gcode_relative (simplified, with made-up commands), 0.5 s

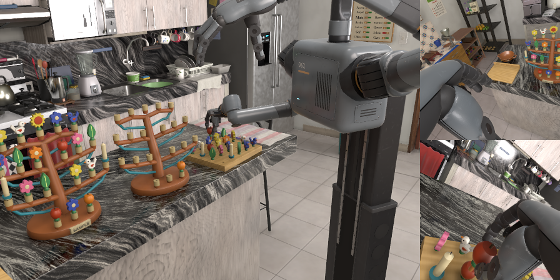R 228 -635 166, 10 -29 -95, 4 -95 30, 18, tips 17 22 124, 25 69 125, 6 44 67, -13 41 60. L 530 277 641, -2 -34 -94, -96 26 -7, 96, tips 17 13 122, 29 -106 123, 6 -107 125, -18 -107 121. Base. Camera 836 969 743, -33 -88 -35, -93 36 -3

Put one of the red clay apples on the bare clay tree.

T1 G91 G1 X41.9 Y92.4 Z5.7 A-0.1 B-0.2 C9.1 S3.5
